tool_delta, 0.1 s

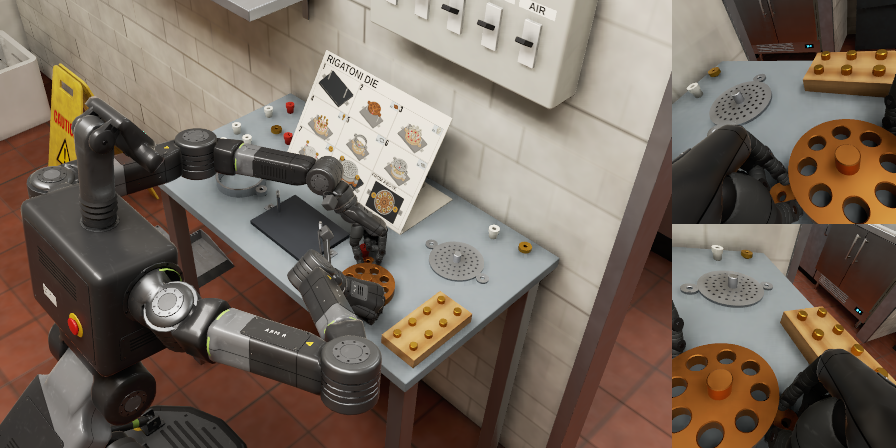R 63 1230 1097, 2 94 34, 100 0 -8, 7, tips 15 30 124, 15 60 126, 6 44 70, -10 40 61, -21 40 56. L 72 1230 1235, -3 94 -35, -100 -1 8, 6, tips 15 -32 125, 15 -62 126, 6 -44 70, -9 -40 61, -21 -39 55. Base. Camera 1245, 0 67 74, 100 0 0

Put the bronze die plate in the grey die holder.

R504501487500500500493t505542478i510455473m500500497r500500497l500500498 L504498487501500500494t506455475i509542474m500500497r499500497l500500498 B500500500
